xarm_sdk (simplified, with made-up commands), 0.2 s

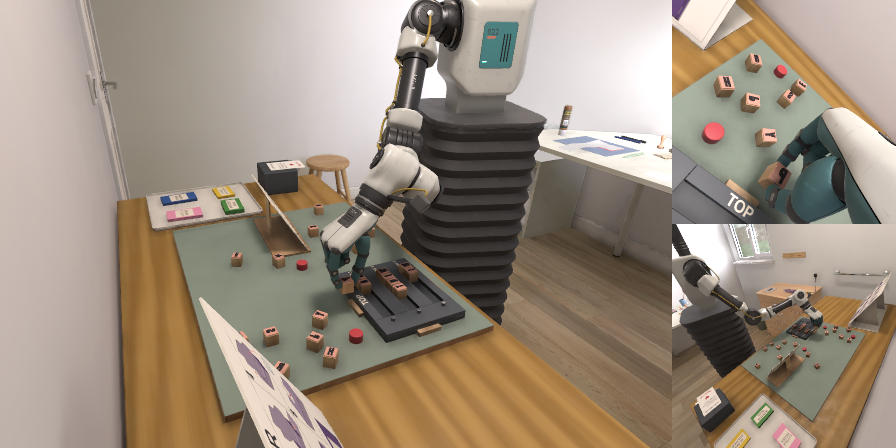R 538 -443 85, 0 0 -100, 44 -90 0, 10, tips 15 29 124, 15 62 126, 7 45 63, -10 43 55, -22 42 51. Base. Camera 1218 -533 534, -89 9 -44, 9 100 2
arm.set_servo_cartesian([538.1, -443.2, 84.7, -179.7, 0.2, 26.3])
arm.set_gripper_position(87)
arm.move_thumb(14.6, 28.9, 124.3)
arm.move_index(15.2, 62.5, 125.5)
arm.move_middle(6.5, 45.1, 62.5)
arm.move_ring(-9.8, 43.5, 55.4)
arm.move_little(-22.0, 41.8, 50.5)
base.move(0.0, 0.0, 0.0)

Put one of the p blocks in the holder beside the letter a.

arm.set_servo_cartesian([535.4, -435.2, 90.1, -180.3, 0.2, 26.3])
arm.set_gripper_position(0)
arm.move_thumb(17.0, 43.9, 120.2)
arm.move_index(17.3, 48.4, 121.2)
arm.move_middle(6.5, 45.3, 63.2)
arm.move_ring(-9.9, 43.7, 55.2)
arm.move_little(-21.7, 41.8, 50.5)
base.move(-12.7, 32.0, 0.0)
